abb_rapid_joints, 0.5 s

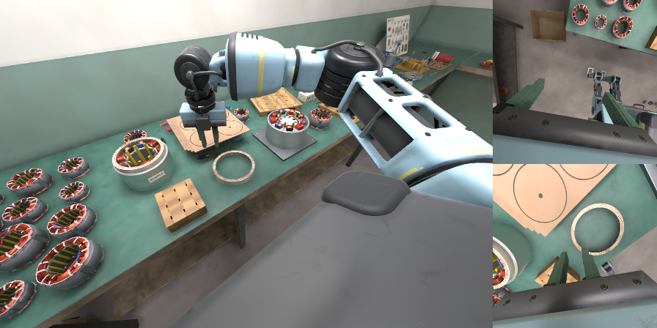R joints 129 34 -95 88 -83 90 85, 570 -184 133, 1 0 -100, -52 -85 0, 26. L joints 53 127 14 104 137 -114 21, 279 433 433, 0 0 -100, 0 -100 0, 110. Torso joints 365. Base. Head -36 48. Camera 193 -46 464, 54 -39 -74, -59 -81 0
T_ROB_R: MoveAbsJ [128.8,33.9,-95.2,87.7,-83.0,89.8,85.0], vmax, fine, tool0;
T_ROB_R: g_MoveTo 26.1;
T_ROB_L: MoveAbsJ [53.1,127.2,13.9,104.0,137.4,-113.7,21.3], vmax, fine, tool0;
T_ROB_L: g_MoveTo 110.0;
Set_torso [364.7];
Set_base [0.0,0.0,0.0];
Set_head [-36.0,48.0];

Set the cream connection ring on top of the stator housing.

T_ROB_R: MoveAbsJ [123.7,33.3,-98.0,87.6,-86.4,84.2,84.3], vmax, fine, tool0;
T_ROB_L: MoveAbsJ [53.1,126.9,13.5,104.6,137.2,-113.3,21.6], vmax, fine, tool0;
Set_torso [368.1];
Set_base [0.0,-0.1,0.0];
